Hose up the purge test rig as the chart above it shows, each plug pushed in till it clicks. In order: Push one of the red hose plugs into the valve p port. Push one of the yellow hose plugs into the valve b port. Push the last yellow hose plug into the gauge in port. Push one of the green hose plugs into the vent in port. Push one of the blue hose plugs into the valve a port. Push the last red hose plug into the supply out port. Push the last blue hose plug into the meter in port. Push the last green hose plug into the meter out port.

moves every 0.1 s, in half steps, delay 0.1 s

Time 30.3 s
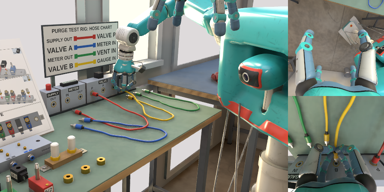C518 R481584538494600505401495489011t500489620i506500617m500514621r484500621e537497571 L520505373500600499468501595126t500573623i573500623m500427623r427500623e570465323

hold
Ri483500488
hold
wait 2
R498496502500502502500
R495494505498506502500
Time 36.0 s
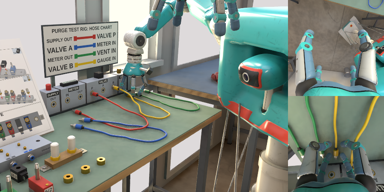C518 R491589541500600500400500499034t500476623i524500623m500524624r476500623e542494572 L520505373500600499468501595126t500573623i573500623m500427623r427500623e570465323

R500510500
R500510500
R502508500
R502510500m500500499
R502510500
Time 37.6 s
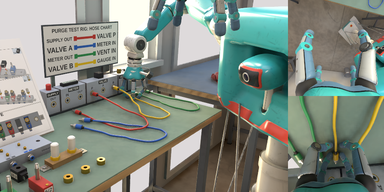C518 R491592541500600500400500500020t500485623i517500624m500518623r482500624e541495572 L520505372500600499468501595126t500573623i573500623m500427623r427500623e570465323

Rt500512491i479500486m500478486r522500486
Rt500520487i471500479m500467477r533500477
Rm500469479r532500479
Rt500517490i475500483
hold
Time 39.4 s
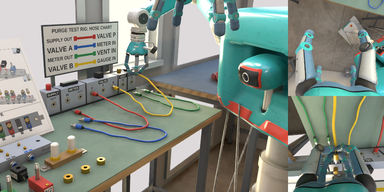C518 R496565545498600501400498496012t500490621i509500621m500515622r485500623e558483572 L520505372501600499468501595126t500573623i573500623m500427623r427500623e570465323

R552506557502496500500
R533534552502496500500e526494498
R509550539
R494552527500498502500
R486552518502498500500
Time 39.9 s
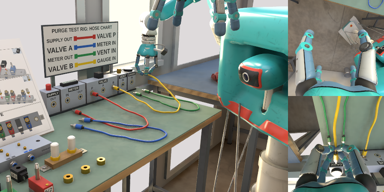C518 R503574557497600502400498494012t500490621i509500621m500515622r485500623e563481571 L520505373500600499468501595126t500573623i573500623m500427623r427500623e570465323

R484548516502498500500
R485540512
R489530510
R495514505
R500502502500498502500
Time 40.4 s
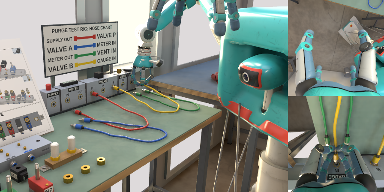C518 R499584560498600503400498493012t500490621i509500621m500515622r485500623e556485572 L520505373500600499468501595126t500573623i573500623m500427623r427500623e570465323

hold
hold
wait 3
R500496500
R496496503
R493496505
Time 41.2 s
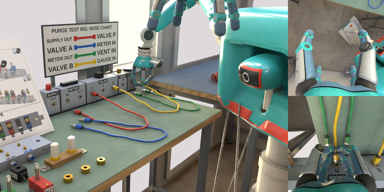C518 R499584560497600503400497492012t500490621i509500621m500515622r484500623e556485572 L520505373500600499468501595126t500573623i573500623m500427623r427500623e570465323

R493496505
R493496507
R493498507
R491498507500500502500
R491496507503500506500
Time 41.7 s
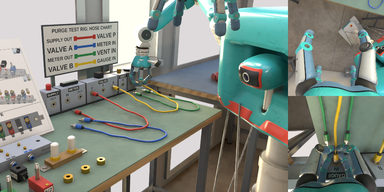C518 R497584562497600503400497492012t500490621i509500621m500515622r484500623e555486573 L520505372500600499468501595126t500573623i573500623m500427623r427500623e570465323

R489496510505500507500
R487496512505500507500
R485496510505500505500
R484494512
R482494517
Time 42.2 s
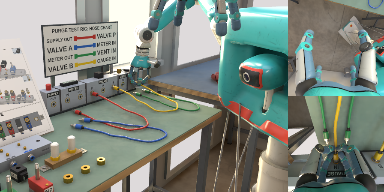C518 R496584563494600506400494492011t500489621i509500621m500514622r484500623e555486573 L521505372500600499468501595126t500573623i573500623m500427623r427500623e570465323

R478494517
R476494517
R480492517
hold
R480494517t500518488
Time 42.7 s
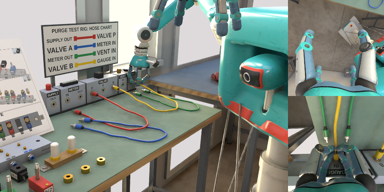C518 R495584563495600505400495492011t500489621i509500621m500514622r485500623e554486573 L521505372500600499468501595126t500573623i573500623m500427623r427500623e570465323

hold
R498500502500500500500
R498498502500500502500
hold
hold
hold
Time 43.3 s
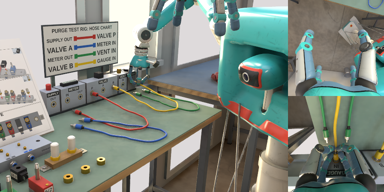C518 R495584563494600505400495492012t500490621i509500621m500514622r484500623e554486573 L520505372500600499468501595126t500573623i573500623m500427623r427500623e570465323

Rr531500478
R496498503503500504500
R498496500
R502498500
R502498498t500513491i481500486m500476484r526500483
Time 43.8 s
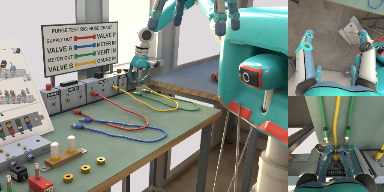C518 R495584563493600506401494492012t500490621i509500621m500515622r484500623e555486572 L520505373500600499468501595126t500573623i573500623m500427623r427500623e570465323

Rt500501498i496500497m500490495r511500494
Rt500491501i510500501m500504500r497500499
R502498500t500489502i513500503m500507501r494500500
Rt500489502i513500502m500507500
Rt500495501i507500501m500506500r496500500
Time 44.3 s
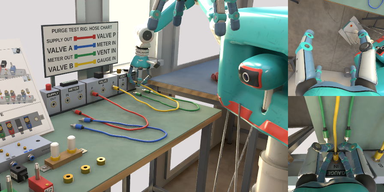C518 R496584563493600506401493492028t500479623i520500623m500520623r479500623e555486572 L520505372500600499468501595126t500573623i573500623m500427623r427500623e570465323

Ri502500500m500502500r498500500
Rt500501500r499500500
Rm500500501r501500500
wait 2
R509472493498500498500t500498500i502500500m500501500r498500500
R517450479495500497500
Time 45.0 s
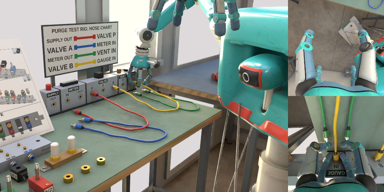C518 R496582562493600506401494492031t500478623i522500623m500522624r478500623e556485572 L520505373500600499468501595126t500573623i573500623m500427623r427500623e570465323

R520456453495500497500
R519482431495500495500
R514520438495500493500
R508546458495500493500
R504548481495500495500
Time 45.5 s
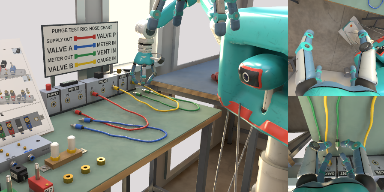C518 R500582548499600501400499492034t500476623i524500623m500523623r476500623e554485572 L520505372500600499468501595126t500573623i573500623m500427623r427500623e570465323

R501536496
R502520500
hold
hold
hold
R500500502498500500500
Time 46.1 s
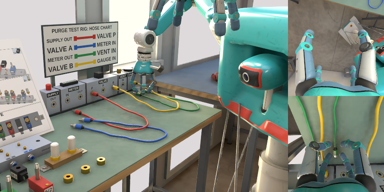C518 R501587548500600500400500492034t500476623i524500623m500523623r476500623e551488572 L520505372500600499468501595126t500573623i573500623m500427623r427500623e570465323

R502504502
R504508499
R504510499
R502510500
R502510500r500500501
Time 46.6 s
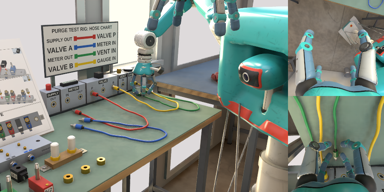C518 R501589548500600500400500492034t500476623i524500623m500523623r476500623e550488573 L520505372500600499468501595126t500573623i573500623m500427623r427500623e570465323

R502510500
R500512502
R500512502
R500510500
R500498500
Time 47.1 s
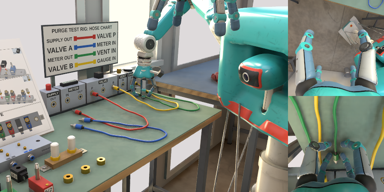C518 R501592548500600500400500492034t500476623i524500623m500523623r477500623e549490573 L520505372500600499468501595126t500573623i573500623m500427623r427500623e570465323

hold
hold
hold
R502498502r500500499
hold
Rt500502500i499500500m500498500r503500499
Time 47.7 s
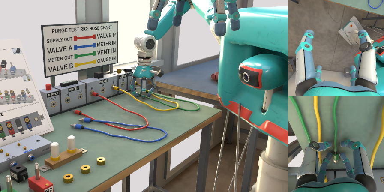C518 R501592548500600500400500492034t500476623i524500623m500523623r477500623e549489573 L520505372500600499468501595126t500573623i573500623m500427623r427500623e570465323

Rt500510500i491500500m500489500r510500500
Rt500512500i489500500m500489500r511500500
Rt500506500i489500500m500494499r504500500
Rt500504500i495500500m500499499r499500500
Rt500502499i498500499m500493497r505500498
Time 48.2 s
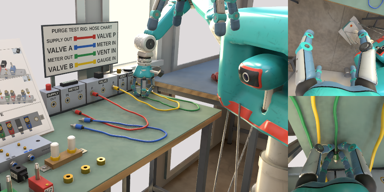C518 R501592548500600500400500492019t500486623i513500623m500518624r482500624e549489573 L520505372500600499468501595126t500573623i573500623m500427623r427500623e570465323

Rt500508496i491500495m500484493r515500494
Rt500515491i481500487m500473485r525500486
Rt500521486i473500480m500466476r533500477
Rt500518488i477500482m500467477r531500478
Rt500516490i480500486m500478485r522500485
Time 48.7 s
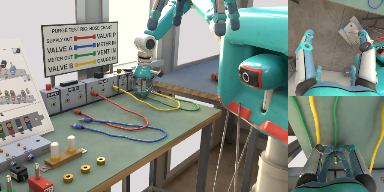C518 R501592548500600500400500492004t500490621i509500620m500507620r490500621e549489573 L520505373500600499468501595126t500573623i573500623m500427623r427500623e570465323

Rt500509495i488500493m500488493r514500492
Rt500507496i492500495m500492495r510500494
Rm500491495r511500494
hold
hold
Rt500505497i493500496m500493496r509500495
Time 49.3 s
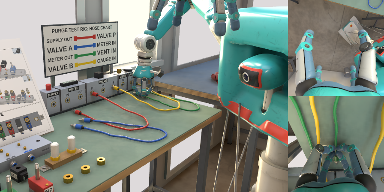C518 R501592548500600500400500492005t500490621i510500621m500508621r490500621e549489573 L520505373500600499468501595126t500573623i573500623m500427623r427500623e570465323

Rt500498500i501500500m500502500r500500499
Rt500490501i510500502m500512502r490500501
Rt500487502i514500503m500516503r487500502
Rt500486502i515500503m500518503r486500502
Rt500493501i508500501m500510501r489500501
Rt500498500i503500500m500504500r491500501
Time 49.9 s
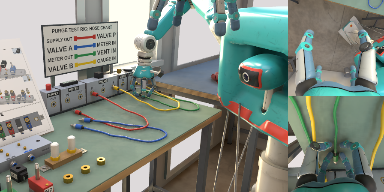C518 R501592548500600500400500492035t500475623i524500623m500524623r478500622e549489573 L520505372500600499468501595126t500573623i573500623m500427623r427500623e570465323

Rt500501500m500500501r492500501
Rm500499500
hold
Rr497500501
hold
Rr498500501
R497498505t500501500i499500500m500499500r501500500
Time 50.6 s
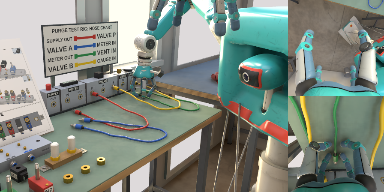C518 R501592548500600500400500492034t500476623i524500623m500524623r474500623e549489573 L520505372500600499468501595126t500573623i573500623m500427623r427500623e570465323

R491498509500504500500t500507498i490500497m500490497r510500497
R491498511500506500500t500503500i497500500m500497500r503500500
R495498507t500510501i490500501m500490501r509500501
Rt500502499i496500499m500496499r503500499
Rt500512494i482500491m500482491r516500492
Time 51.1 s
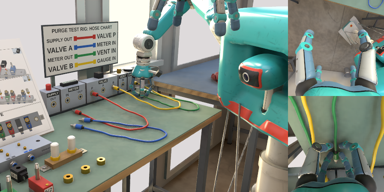C518 R499592549500600500400500495020t500484623i516500623m500517624r483500623e549490573 L520505372500600499468501595126t500573623i573500623m500427623r427500623e570465323

Rt500520488i472500482m500470481r529500482
Rt500520489i474500482m500468479r530500480
Ri478500485m500470480
hold
hold
hold
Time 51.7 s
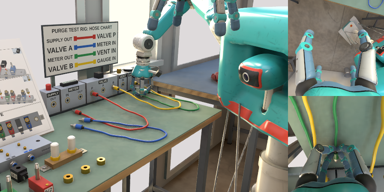C518 R499592549500600500400500495011t500490620i508500619m500515622r485500622e548490573 L520505372500600499468501595126t500573623i573500623m500427623r427500623e570465323

R498474500500496502500
R494452499503492504500
R479454497503490504500
R463470495503488504500
R460488501505490503500
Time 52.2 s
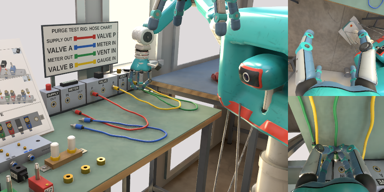C518 R495584549497600502401497488011t500491620i508500619m500515622r485500622e550488572 L520505372500600499468501595126t500573623i573500623m500427623r427500623e570465323

R469500506503494504500
R485502506i479500484
hold
hold
hold
R498496500502502500500
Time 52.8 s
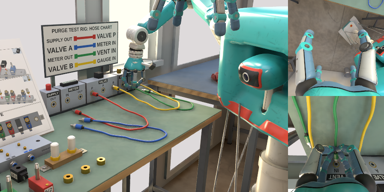C518 R490584550495600503401496485011t500491620i508500619m500515622r485500622e548490572 L520505372500600499468501595126t500573623i573500623m500427623r427500623e570465323

R494496501502510500500
R490496499500516498500
R490498501500516498500
R490498503
R493498507
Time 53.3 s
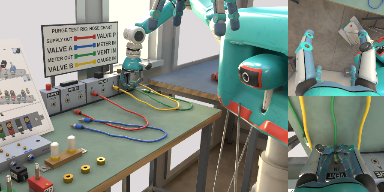C518 R488584550497600504400497495010t500491620i508500619m500515622r485500622e546491572 L520505372500600499468501595126t500573623i573500623m500427623r427500623e570465323

R491496509
R489498510500500502500
R487498510503500506500
R489498510507500509500
R487496512510500513500
